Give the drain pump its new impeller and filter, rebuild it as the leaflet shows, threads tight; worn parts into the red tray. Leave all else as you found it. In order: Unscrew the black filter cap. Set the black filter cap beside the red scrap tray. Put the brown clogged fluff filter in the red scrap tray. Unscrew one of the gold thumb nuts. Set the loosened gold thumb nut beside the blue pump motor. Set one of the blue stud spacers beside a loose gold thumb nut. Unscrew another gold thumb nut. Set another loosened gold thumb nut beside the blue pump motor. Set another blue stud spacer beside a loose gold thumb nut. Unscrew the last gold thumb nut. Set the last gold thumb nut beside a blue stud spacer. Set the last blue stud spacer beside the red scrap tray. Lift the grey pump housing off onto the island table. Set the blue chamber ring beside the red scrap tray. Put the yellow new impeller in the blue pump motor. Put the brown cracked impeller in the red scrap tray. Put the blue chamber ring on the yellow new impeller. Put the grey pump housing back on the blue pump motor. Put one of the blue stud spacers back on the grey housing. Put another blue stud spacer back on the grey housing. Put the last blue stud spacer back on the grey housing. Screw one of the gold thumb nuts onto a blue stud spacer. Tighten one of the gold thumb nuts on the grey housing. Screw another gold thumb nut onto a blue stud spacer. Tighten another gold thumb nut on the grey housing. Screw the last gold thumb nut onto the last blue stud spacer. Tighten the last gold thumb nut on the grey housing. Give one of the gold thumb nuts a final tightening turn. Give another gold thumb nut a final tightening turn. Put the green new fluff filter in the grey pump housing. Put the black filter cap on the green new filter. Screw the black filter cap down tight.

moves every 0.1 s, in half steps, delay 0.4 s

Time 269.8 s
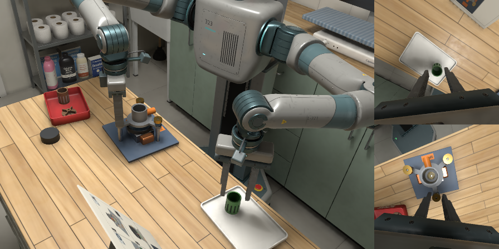C538 R460676467500600500529500404035e425597544 L544682403500600500402500520052e625623428

R499498502500344500500
R501500503500346500500
R501500503500348500500
R499500504500350500500e496526494
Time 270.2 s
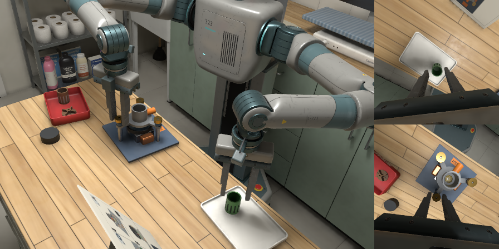C538 R460676467500600500592500462035e422603543 L544682403500600500402500520052e625623428

R499498502500352500500
R499498504500352500500
R501498503500352500500
R501498504500352500500
